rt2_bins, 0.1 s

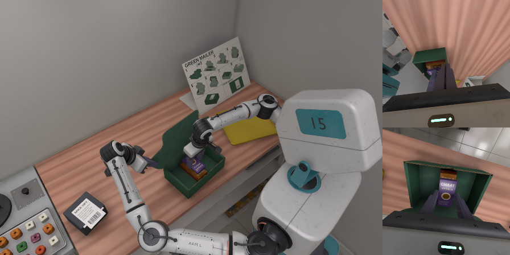R 493 44 85, 17 -1 -99, 3 100 0, 51. L 573 203 157, -3 -57 -82, 100 -3 -2, 2. Base. Camera 2 571 1108, 47 -48 -74, -72 -69 0

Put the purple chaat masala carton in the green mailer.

0 128 128 123 128 128 128 158 128 128 128 128 128 128 255 128 128 128
